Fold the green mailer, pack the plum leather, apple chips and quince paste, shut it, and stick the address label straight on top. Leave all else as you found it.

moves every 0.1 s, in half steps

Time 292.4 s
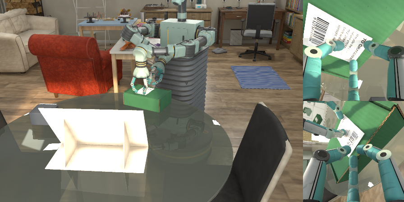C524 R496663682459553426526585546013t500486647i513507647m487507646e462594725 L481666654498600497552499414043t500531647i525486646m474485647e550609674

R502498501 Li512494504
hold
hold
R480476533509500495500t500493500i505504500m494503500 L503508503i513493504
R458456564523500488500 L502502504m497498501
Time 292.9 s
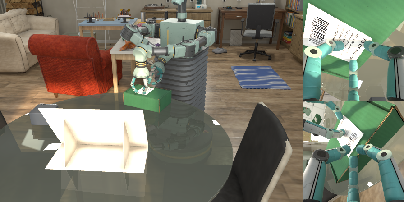C524 R496663683459554426526584547015t500485647i513507647m487508646e461593725 L481666654498600498552499414043t500531647i525485646m474485647e550609674

R428440581534500481500i505503500m495503500 L502492504
R411442577539500478500 L502482510i513494503m497499500
R400446565542500478500e349468645 L512482526m500501499
R395450556542500478500e362482655 L521486538i502500500
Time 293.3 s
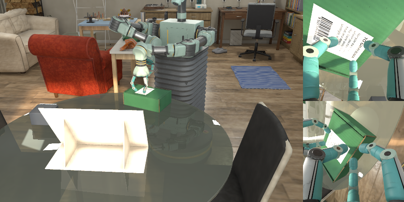C524 R480654696467574442536567565026t500479647i518510647m482510646e441582743 L482665656499600497552498414054t500531647i537479650m472484647e551608674

R394452550542500478500 L522498536i492504498m502501500
R394454547540498476500 L516508521i490505497m501501500
R394456547540498476500 L508522509i491504497
R399458544540498476500 L504530501
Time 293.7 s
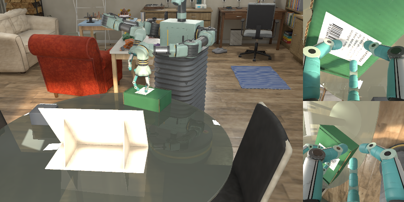C524 R463647705478589461543545578026t500479647i518510647m482510646e423580768 L484666660499600497552498414046t500531647i528484647m473485647e555608672

R428468531530498483500 L503526500
L503514500
R491494505 L504498498t500497500i497501500m503501500
L506482502t500494498i493503498m508504498
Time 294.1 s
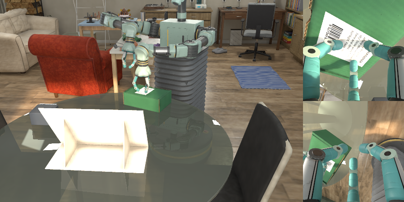C524 R456644708484594470545534582026t500479647i518510647m482510646e419580778 L484667660499600497552498414044t500530647i527485646m474485646e555609672

L513478513t500490497i489506497m512506496
L517478527t500494498m508505497
L517492527t500505502i504498502m494497502
L510506519
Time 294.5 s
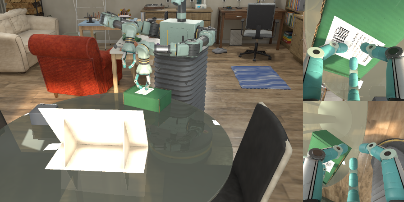C524 R456644708484594470545534582026t500479647i518510647m482510646e419580778 L486665663499600497552498414033t500526646i521488645m480489645e557607671

L505520507
L503530500
L503524500m499499500
R503498500 L504514501
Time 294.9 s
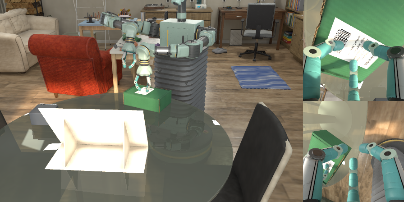C524 R456644708484594470545534582026t500479647i518510647m482510646e419580778 L486667663498600497552498414043t500530647i526485646m475486646e557609671

L504496501
L505480504i501499501m499499501
L511476515
L517478527
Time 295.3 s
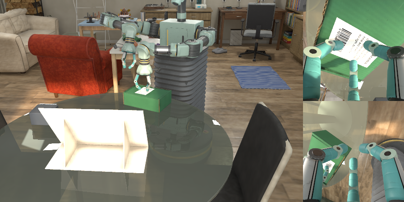C524 R455645708484594470545534583026t500479647i518510647m482510646e419580778 L486665664499600497552498414045t500530647i526485647m473485647e557607671

L518494528
L513506519
L506522505
L503530500
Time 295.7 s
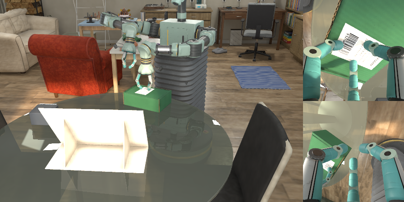C524 R456645708484594470545534582026t500479647i518510647m482510646e419580778 L488666667499600497552498414045t500530647i526485647m473485647e559607670

L503524500
L504514501i499500500
L504496501
L506474499
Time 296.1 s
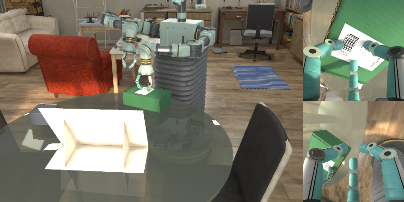C524 R456645708484594470545534582026t500479647i518510647m482510646e419580778 L488667667498600497552498414045t500530647i526485646m473485647e559608670

L521444494503500500500
L539418488504500498500
L569420479500500500500
L594440474496500502500
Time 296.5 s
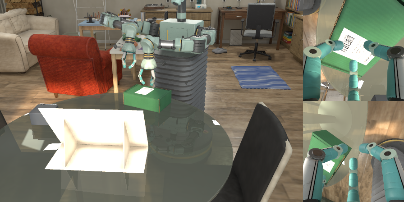C524 R456645708484594470545534582026t500479647i518510647m482510646e419580778 L494656665499600498552499414045t500530647i526485646m473485647e564601668

L612458468492500504500
L618466467491500505500
L618466467491500505500
L616466469491500505500
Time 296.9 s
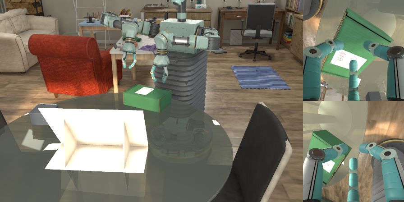C524 R456645708484594470545534583026t500479647i518510647m482510646e419580778 L511651660496600493552496414045t500530647i526485646m473485647e583597663

L616466469491500505500
L615466468491500505500e618500499
L616466466491500505500
L611468469492500504500
